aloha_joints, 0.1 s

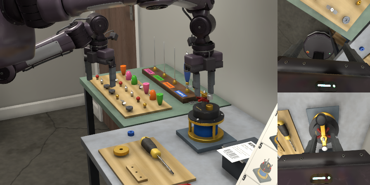R joints 107 60 -123 80 -76 9 -135, 502 -446 164, -3 -6 -100, 90 -43 0, 37. L joints 19 -8 -40 95 14 -115 27, 443 -40 132, 0 0 -100, 0 -100 0, 110. Torso joints 785. Base. Camera -629 -1207 693, 69 63 -36, 67 -75 -4
[0.325, -0.134, -0.690, 1.666, 0.247, -2.011, 0.469, 1.00, 1.868, 1.043, -2.144, 1.400, -1.327, 0.151, -2.356, 0.33, 0.785, 0.000, 0.000, 0.000]

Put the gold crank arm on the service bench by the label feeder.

[0.324, -0.134, -0.689, 1.667, 0.247, -2.011, 0.469, 1.00, 1.863, 1.043, -2.144, 1.400, -1.320, 0.149, -2.355, 0.33, 0.785, 0.000, 0.000, 0.000]
